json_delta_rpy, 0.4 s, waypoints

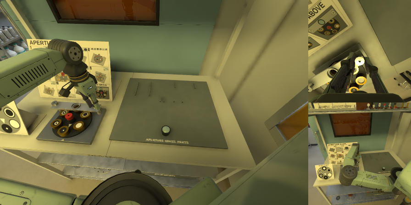R 687 19 885, 0 0 -100, -91 -42 0, 26. Base. Camera 225 -38 1310, 59 -32 -74, -48 -88 0

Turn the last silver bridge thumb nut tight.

{"arm": {"position": {"x": -0.1, "y": -0.1, "z": -0.3}, "rotation": {"roll": 0.2, "pitch": 0.0, "yaw": -0.4}, "grip": 0.11}, "base": {"forward": 0.9, "left": -0.2, "turn_left": 0.0}}
